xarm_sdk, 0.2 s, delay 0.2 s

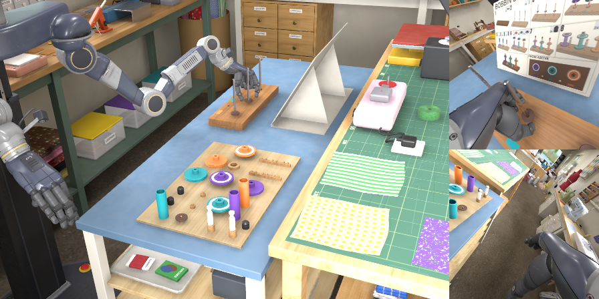R 457 -257 173, 0 0 -100, 100 0 0, 96, tips 15 -12 123, 21 106 124, 4 106 125, -13 107 122, -28 104 102. L 391 711 53, 29 -18 -94, -51 -86 1, 29, tips 15 -17 124, 15 -79 125, 7 -44 74, -10 -40 66, -22 -39 58. Base. Camera 1282 -827 808, -48 73 -48, 85 53 -5
right.set_servo_cartesian([457.4, -257.0, 173.0, -179.9, 0.0, 90.0])
right.set_gripper_position(850)
right.move_thumb(15.0, -11.9, 123.1)
right.move_index(21.1, 105.6, 124.2)
right.move_middle(4.0, 106.2, 125.3)
right.move_ring(-12.5, 106.7, 121.6)
right.move_little(-28.2, 104.4, 102.2)
left.set_servo_cartesian([391.0, 710.9, 53.4, 179.3, -19.9, -30.3])
left.set_gripper_position(259)
left.move_thumb(15.1, -17.2, 124.4)
left.move_index(14.9, -79.1, 125.4)
left.move_middle(6.6, -43.8, 74.0)
left.move_ring(-9.7, -40.1, 65.6)
left.move_little(-21.7, -39.2, 57.7)
base.move(0.0, 0.0, 0.0)

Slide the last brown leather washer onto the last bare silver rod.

right.set_servo_cartesian([457.1, -257.0, 172.9, -179.9, 0.0, 90.0])
left.set_servo_cartesian([391.9, 703.6, 139.0, 179.3, -20.0, -31.2])
left.set_gripper_position(243)
left.move_thumb(15.5, -16.9, 124.4)
left.move_index(14.9, -76.6, 125.4)
left.move_middle(6.6, -43.7, 73.7)
left.move_ring(-9.8, -40.2, 65.8)
left.move_little(-21.6, -39.2, 59.4)
